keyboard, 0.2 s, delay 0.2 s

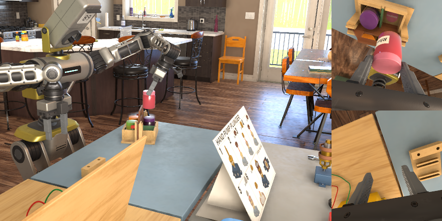R -357 432 1168, 1 100 0, 49 0 87, 58. L -63 393 1645, -45 89 3, -7 0 -100, 54. Base. Camera 629, 1 28 96, 100 -2 0

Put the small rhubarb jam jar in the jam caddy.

L> a1 f32 x14
